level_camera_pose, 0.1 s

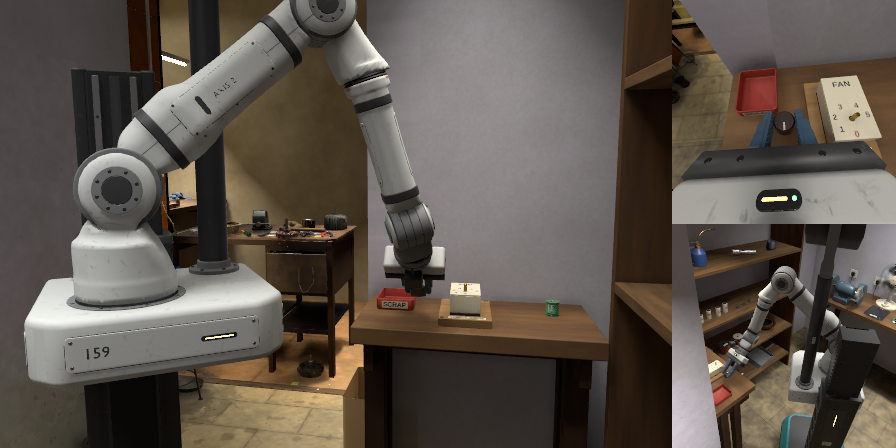R 163 260 1080, 18 65 74, 97 0 -24, 30. Base. Camera 323, 0 12 99, 100 1 0
R541565520518565574597500476030 B500500500

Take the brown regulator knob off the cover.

R537572521518565574597500477000
